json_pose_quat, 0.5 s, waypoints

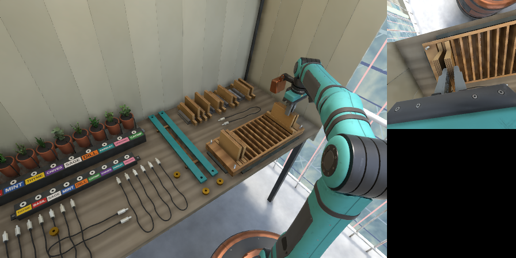R 561 -328 129, 0 0 -100, -23 97 0, 13. Base. Camera -26 397 805, 66 -27 -70, -36 -93 3
{"arm": {"position": [0.561, -0.328, 0.129], "rotation": [0.001, 0.117, -0.993, 0.000], "gripper": 0.013}, "base": [0.000, 0.000, 0.000]}

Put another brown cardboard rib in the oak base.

{"arm": {"position": [0.561, -0.328, 0.107], "rotation": [0.000, 0.117, -0.993, 0.000], "gripper": 0.010}}
